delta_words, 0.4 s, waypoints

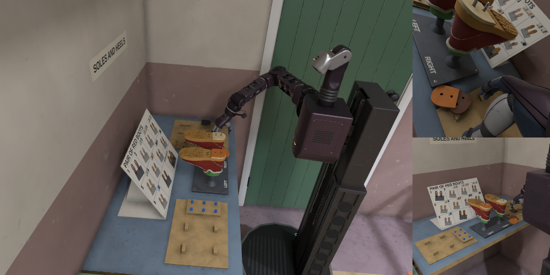R 137 819 1249, 12 99 8, -92 15 -37, 65, tips 12 1 105, 20 78 106, 5 79 105, -9 34 55, -18 33 50. Base. Camera 1676, 3 56 83, 100 -6 0

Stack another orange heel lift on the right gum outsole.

R right 5 down 43 near 42 tipaway 4 ccw 17 tipright 4 close 1t500500500i500499500m500499499r500500500l500500500 B500500500
